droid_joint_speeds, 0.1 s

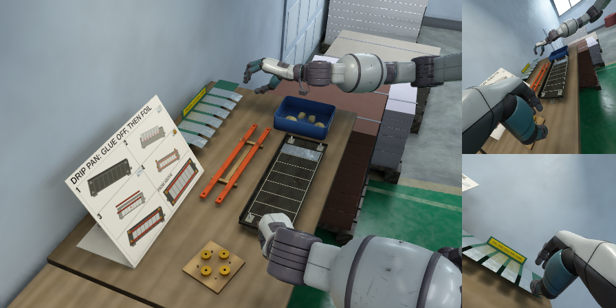R joints 65 41 -49 97 -8 -45 65, 920 -213 136, 67 1 -74, 74 0 67, 36, tips 21 30 153, 30 86 155, 6 86 154. L joints 38 95 -29 102 135 -49 -66, 582 517 164, 10 -14 -98, -57 81 -17, 34, tips 21 -31 153, 30 -85 155, 6 -85 154. Torso joints 485. Base. Camera 425 1113 962, 31 -71 -64, -92 -40 0

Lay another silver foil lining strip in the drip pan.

[-0.04, 0.00, 0.03, 0.02, -0.09, 0.02, 0.03, 0.69, 0.000, 0.000, 0.000, 0.000, 0.000, 0.000, 0.000, 0.000, 0.000, 0.00, 0.01, -0.01, 0.01, 0.02, 0.01, -0.02, 0.71, 0.000, 0.000, 0.000, 0.000, 0.000, 0.000, 0.000, 0.000, 0.000, 0.000, 0.000, 0.000, 0.00]
